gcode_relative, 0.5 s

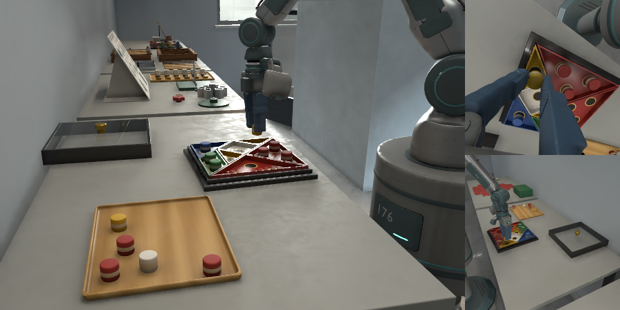R 324 -357 73, 0 8 -100, 0 100 8, 26. Base. Camera 854 653 394, -38 -86 -33, -91 41 0

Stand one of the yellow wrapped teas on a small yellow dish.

G91 G1 X2.2 Y0.9 Z-15.6 A0.0 B0.0 C0.0 S20.2
